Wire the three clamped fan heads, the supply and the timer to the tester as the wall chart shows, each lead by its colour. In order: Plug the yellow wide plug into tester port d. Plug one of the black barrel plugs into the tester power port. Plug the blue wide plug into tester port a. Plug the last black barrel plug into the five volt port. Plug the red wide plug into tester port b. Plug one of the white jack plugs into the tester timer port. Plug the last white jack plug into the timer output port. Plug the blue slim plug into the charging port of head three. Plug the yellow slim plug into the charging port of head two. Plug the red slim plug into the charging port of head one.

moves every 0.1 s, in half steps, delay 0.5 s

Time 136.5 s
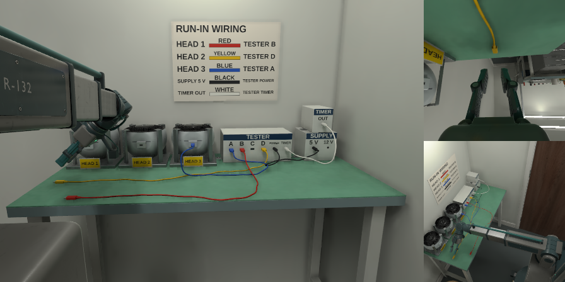C513 R388559448428569502497500400027e431516422

hold
hold
hold
R500500500500500500473
hold
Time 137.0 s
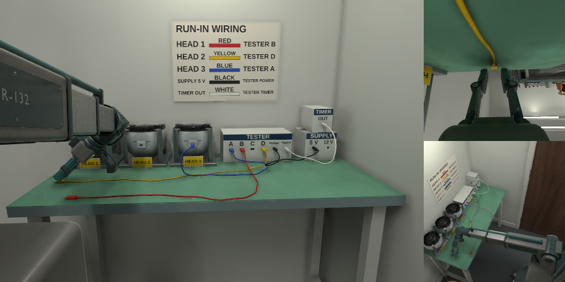C513 R385571447428569498503500400027e428527424

hold
hold
hold
hold
hold
hold
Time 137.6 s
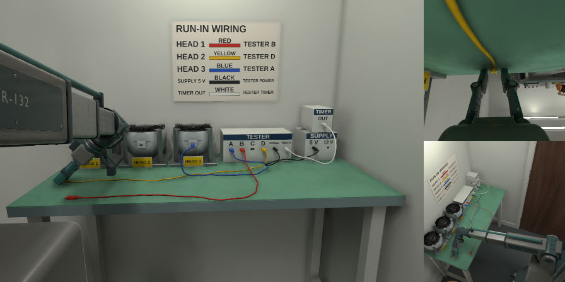C513 R385573447428569497504500400025e428528424

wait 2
R503478503500502500500
R510458507500506500500
R527448514500520500500
R546456521500532500500
R558468526500542500500
R564472529500546500500
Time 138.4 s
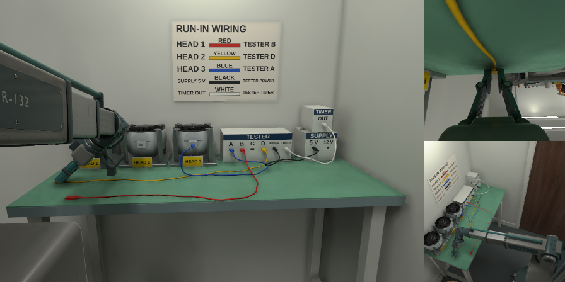C513 R385573447428569497504500400012e428528424

R564476529500548500500
R563480526502550501500
R562484524502550501500
R560486523502548501500
R559488520500548500500
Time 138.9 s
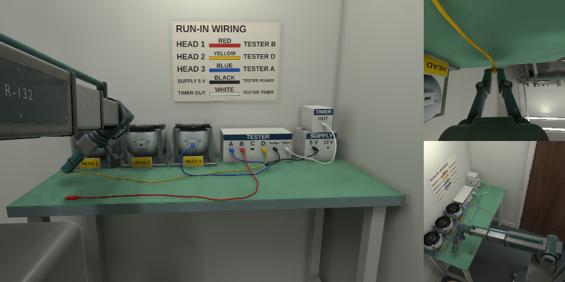C513 R391565450428569508489500401012e433521421

R559490520500548500500
R560490518500550500500
R560490518500550500500
R560490518501548498500
R560490518501548498500
